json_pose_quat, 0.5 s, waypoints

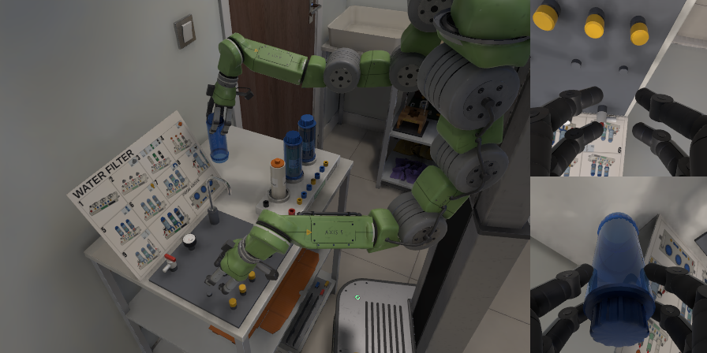R 659 -196 199, 31 14 -94, -42 91 -1, 43, tips 19 -29 146, 18 30 146, -18 29 146, -18 -28 146. L 527 287 106, 56 -10 -82, 18 98 0, 28, tips 18 22 147, 18 -22 147, -18 -22 147, -18 22 147. Base. Camera 278 818 912, 17 -73 -66, -98 -18 -5
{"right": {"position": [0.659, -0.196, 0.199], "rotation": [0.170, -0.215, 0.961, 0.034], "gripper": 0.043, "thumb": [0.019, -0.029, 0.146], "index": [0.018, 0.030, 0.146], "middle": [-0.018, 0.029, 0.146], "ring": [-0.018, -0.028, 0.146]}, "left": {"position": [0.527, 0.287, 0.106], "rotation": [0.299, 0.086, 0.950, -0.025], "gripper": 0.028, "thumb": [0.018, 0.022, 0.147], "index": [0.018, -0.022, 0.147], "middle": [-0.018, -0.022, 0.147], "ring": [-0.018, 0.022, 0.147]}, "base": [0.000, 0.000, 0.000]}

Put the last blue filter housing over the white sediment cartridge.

{"right": {"position": [0.517, -0.119, 0.313], "rotation": [0.161, -0.214, 0.963, 0.036], "gripper": 0.028, "thumb": [0.019, -0.012, 0.141], "index": [0.018, 0.005, 0.139], "middle": [-0.018, 0.004, 0.139], "ring": [-0.018, -0.004, 0.139]}, "left": {"position": [0.526, 0.287, 0.107]}}
